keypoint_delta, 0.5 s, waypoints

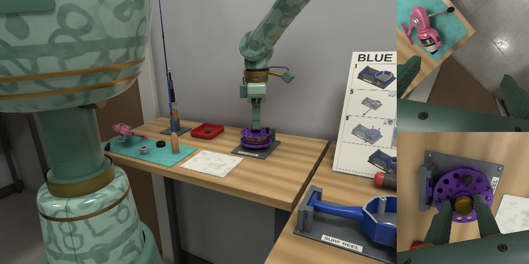R 147 275 795, -1 100 -1, -17 -1 -99, 31. L -360 151 910, 0 100 0, -100 0 -1, 110. Base. Camera 355, -2 34 94, 100 7 0

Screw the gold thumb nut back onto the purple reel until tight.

R499500500451499481550500521 L500500500 B500500500
